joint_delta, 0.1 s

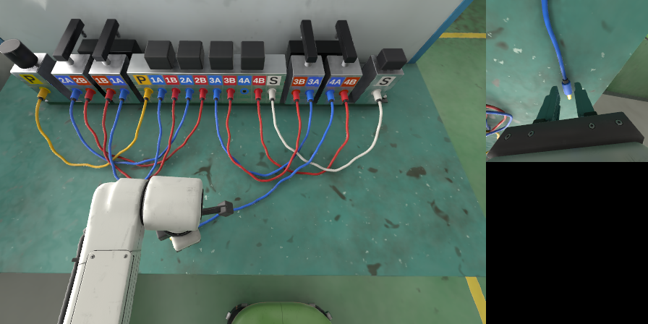R joints -114 64 100 111 -49 -96 -114, 536 339 32, -10 22 -97, -90 -43 0, 30. Torso joints 586. Base. Head 0 67. Camera 500 195 541, 39 0 -92, 0 -100 0

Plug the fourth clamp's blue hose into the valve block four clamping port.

R500495517488510518501500 T501
